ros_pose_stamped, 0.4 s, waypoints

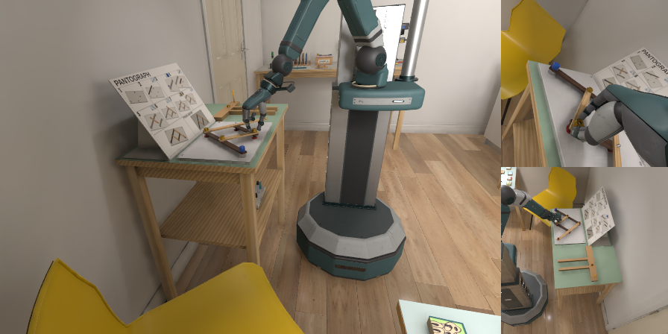R 376 -408 854, 4 -5 -100, 59 -81 6, 10, tips 17 29 125, 16 63 126, 7 44 71. Base. Camera 1284 -164 1174, -85 -25 -46, -25 97 -7
pose: {position: {x: 0.3756, y: -0.4081, z: 0.8536}, orientation: {x: 0.950, y: 0.310, z: 0.009, w: 0.030}}
gripper: {position: 0.0095}
thumb: {thumb_x: 0.0166, thumb_y: 0.0291, thumb_z: 0.1246}
index: {index_x: 0.0156, index_y: 0.0631, index_z: 0.1260}
middle: {middle_x: 0.0069, middle_y: 0.0441, middle_z: 0.0705}
base: {forward: 0.0000, left: 0.0000, turn_left: 0.000}

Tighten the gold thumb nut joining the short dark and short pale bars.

pose: {position: {x: 0.3755, y: -0.4081, z: 0.8540}, orientation: {x: 0.950, y: 0.310, z: 0.009, w: 0.030}}
gripper: {position: 0.0015}
thumb: {thumb_x: 0.0019, thumb_y: 0.0354, thumb_z: 0.1242}
index: {index_x: 0.0286, index_y: 0.0567, index_z: 0.1257}
middle: {middle_x: 0.0069, middle_y: 0.0441, middle_z: 0.0702}
